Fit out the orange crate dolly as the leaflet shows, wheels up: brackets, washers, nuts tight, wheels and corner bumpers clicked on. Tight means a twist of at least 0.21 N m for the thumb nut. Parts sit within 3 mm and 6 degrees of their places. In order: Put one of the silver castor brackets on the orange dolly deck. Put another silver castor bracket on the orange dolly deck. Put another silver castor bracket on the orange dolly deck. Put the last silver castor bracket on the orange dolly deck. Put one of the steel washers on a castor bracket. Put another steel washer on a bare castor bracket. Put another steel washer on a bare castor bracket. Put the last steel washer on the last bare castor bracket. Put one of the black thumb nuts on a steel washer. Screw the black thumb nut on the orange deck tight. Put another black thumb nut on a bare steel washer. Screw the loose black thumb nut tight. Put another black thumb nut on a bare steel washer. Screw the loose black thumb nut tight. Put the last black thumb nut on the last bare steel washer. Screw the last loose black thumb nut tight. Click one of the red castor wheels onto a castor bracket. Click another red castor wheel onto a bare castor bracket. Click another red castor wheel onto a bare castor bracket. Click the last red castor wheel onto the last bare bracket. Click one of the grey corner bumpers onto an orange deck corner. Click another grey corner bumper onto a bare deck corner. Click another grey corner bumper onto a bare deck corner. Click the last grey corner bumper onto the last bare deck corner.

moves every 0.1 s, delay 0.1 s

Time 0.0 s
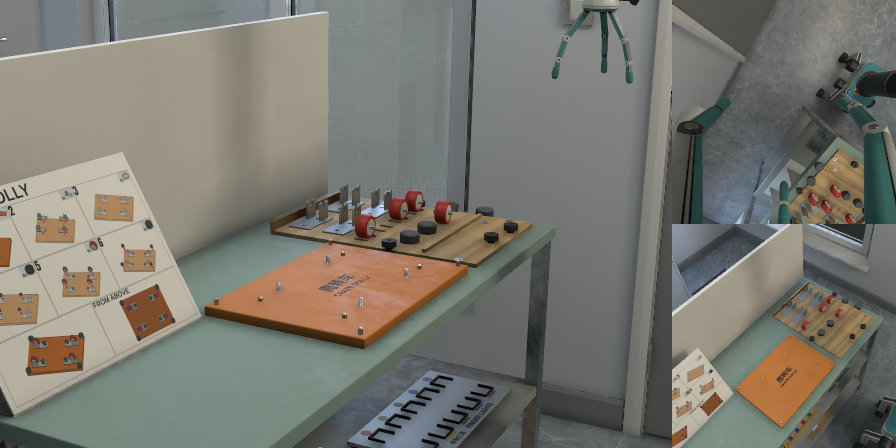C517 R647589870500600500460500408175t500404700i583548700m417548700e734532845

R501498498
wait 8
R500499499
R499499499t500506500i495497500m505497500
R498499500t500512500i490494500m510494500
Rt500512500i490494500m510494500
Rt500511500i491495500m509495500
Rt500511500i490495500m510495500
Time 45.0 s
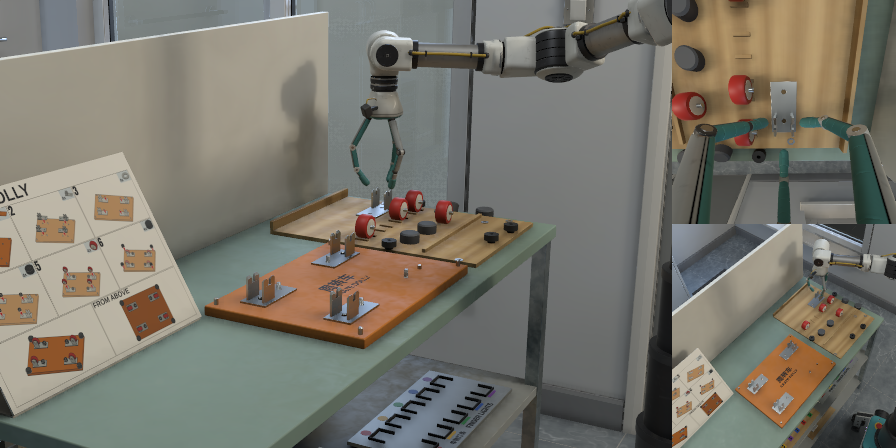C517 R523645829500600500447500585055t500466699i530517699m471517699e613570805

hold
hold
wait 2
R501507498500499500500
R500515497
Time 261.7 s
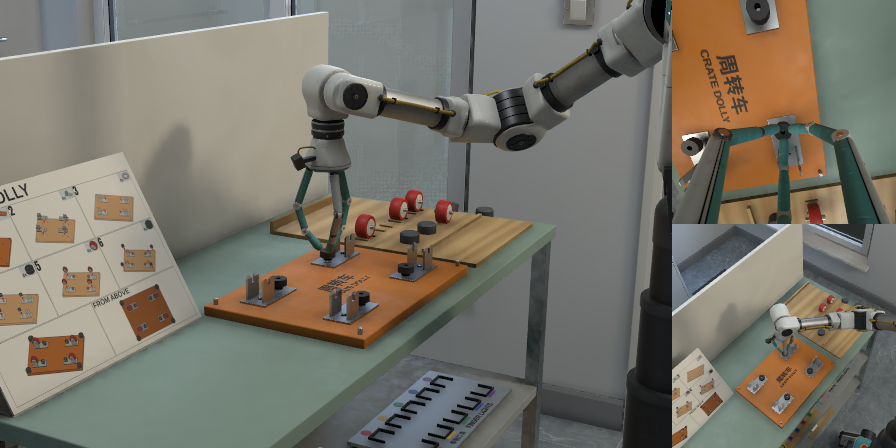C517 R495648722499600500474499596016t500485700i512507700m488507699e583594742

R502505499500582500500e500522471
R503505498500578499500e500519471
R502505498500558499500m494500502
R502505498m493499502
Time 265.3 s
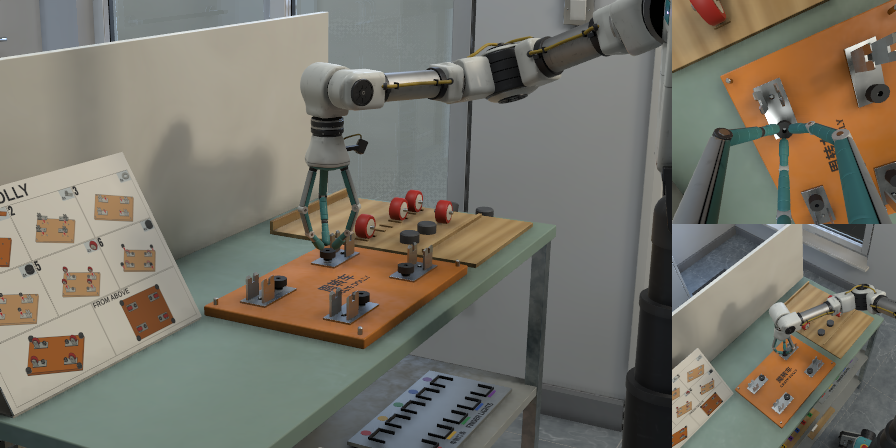C517 R495647722500600500529500404017t500486700i513507700m487507700e580573757

R501498499500420500500e498485506
R501499499500420500500
R501500499500424500500
R501504498500445500500
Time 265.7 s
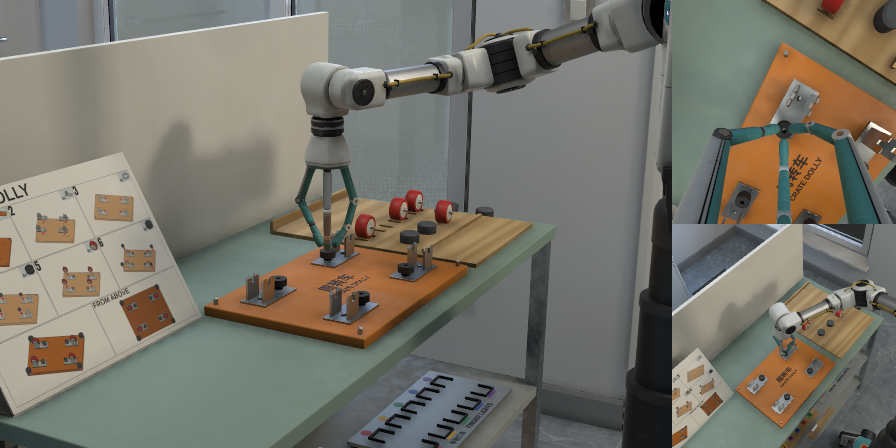C517 R495647722500600500592500461017t500486700i513507700m487507700e579568759

R501508498500472500500
R501508499500511500500
R501505499500544500500
R501504499500566500500
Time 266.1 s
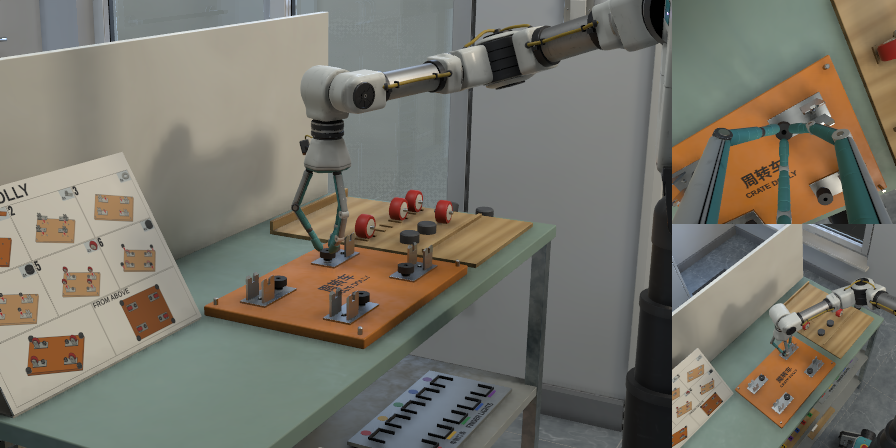C517 R495649722500600500600500501017t500486700i513507700m487508700e579567759

R500504499500576500500e503513496
R501504499500580500500m500498500e503513496
R501504499500582500500i498501500e503514495
R501504499500582500500t500499500m500497500e504515495
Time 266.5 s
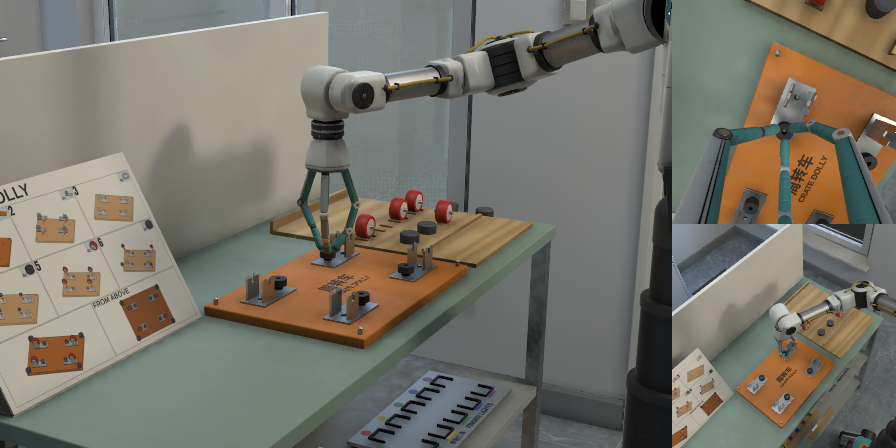C517 R495649722500600500574500433017t500486699i514507700m488509699e579571758

R501504499500582500500i497501500
R500504499500582500500m500497500
R500504499500582500500
R500504499500582500500m499497500
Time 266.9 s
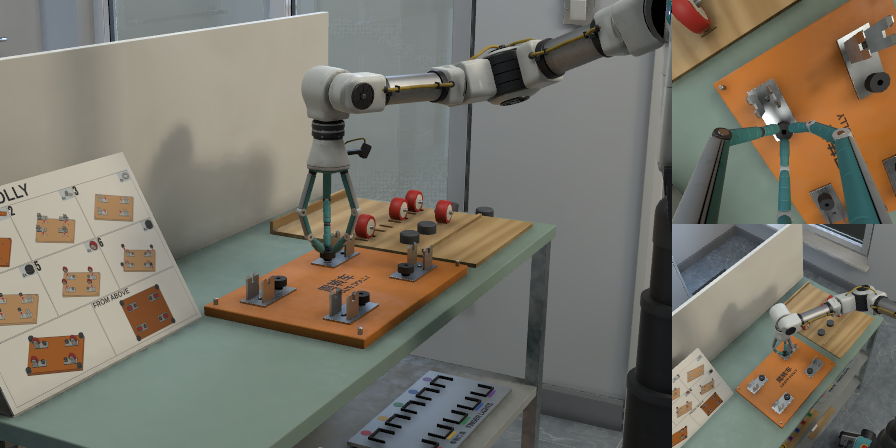C517 R495649721500600499495499400017t500485699i514506699m488508699e580575756

R501504499500582500500i496502499
R501504500500582500500
R501504500500582499500i496503500e503518490
R501504500500582499500e503518489
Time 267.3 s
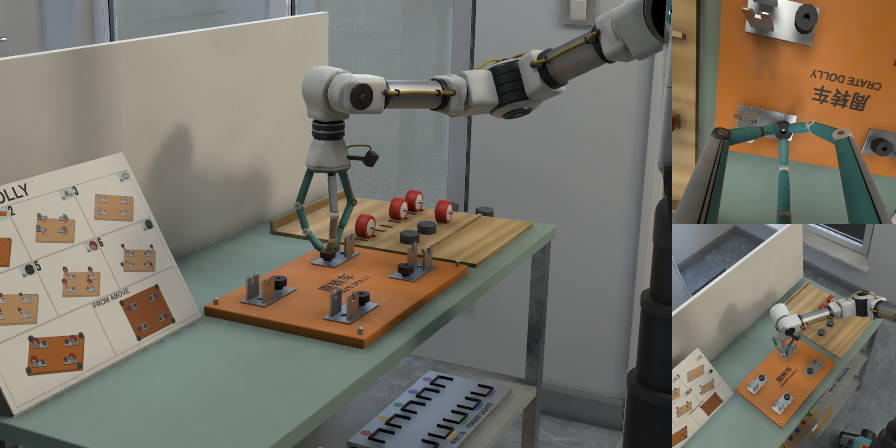C517 R495649721499600500414499449017t500485699i513507699m488507699e582582752

R501504499500583499500e503519487
R501504499500583500500t500501501i497501500e504521485
R502504499501582500500m500499501e504522483
R502504499501582500500t500502500i498500500e504523482
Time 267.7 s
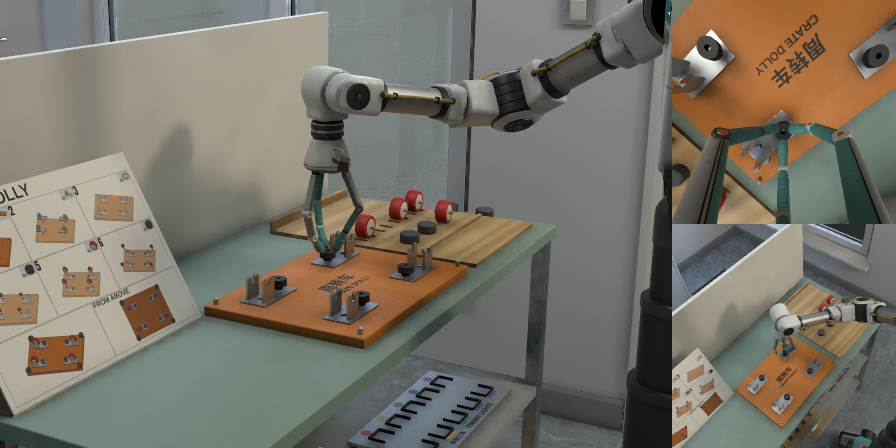C517 R495649721500600499406500535017t500485700i512508699m487506699e582588748

R502505499500582500500e503523480
R501505499500582500500m501500500
R502505499500582500500i498499500
R502505499500582500500i499499500
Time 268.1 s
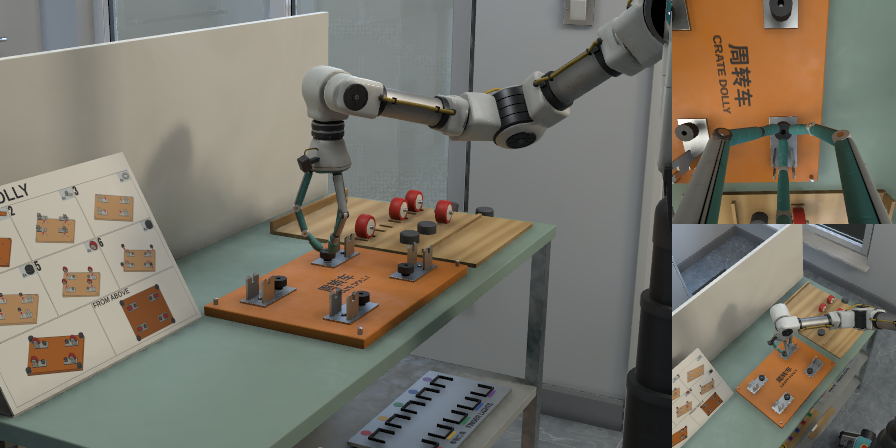C517 R495649722500600500458500591016t500485700i511508700m487507700e583593743

R502505499500582500500e501523471
R502505499500582499500i499499500m502499500e500521470
R502505498500578499500i499499500e499518470
R502505498500558499500
